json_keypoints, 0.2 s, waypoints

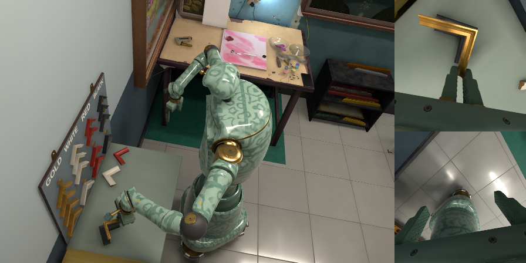R 300 -377 -8, 0 1 -100, -56 -83 -1, 110. L 497 369 86, 27 -6 -96, 44 -88 18, 10. Base. Camera 322 1000 1389, -9 -67 -74, -99 0 12
{"right": {"points": [300.3, -378.0, 112.2, 336.6, -323.3, -7.5, 263.9, -431.1, -8.2]}, "left": {"points": [464.8, 376.4, 201.2, 503.4, 355.7, 88.4, 490.0, 382.4, 83.0]}, "base": [0.0, 0.0, 0.000]}

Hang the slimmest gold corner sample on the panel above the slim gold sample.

{"right": {"points": [300.4, -378.1, 112.1, 336.6, -323.5, -7.6, 264.0, -431.3, -8.2]}, "left": {"points": [461.6, 378.7, 234.8, 516.6, 358.6, 129.6, 508.4, 375.9, 123.8]}}
